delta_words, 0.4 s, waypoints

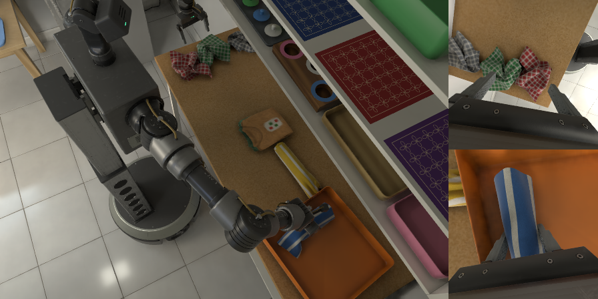R 366 1295 309, 40 91 8, 57 -17 -81, 58. L -100 1118 1114, 18 98 -10, -84 11 -54, 110. Base. Camera 2175, 2 90 44, 100 -2 0

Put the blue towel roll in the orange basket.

R left 1 down 7 away 2 tipaway 0 close 13 L left 1 away 1 B500500500
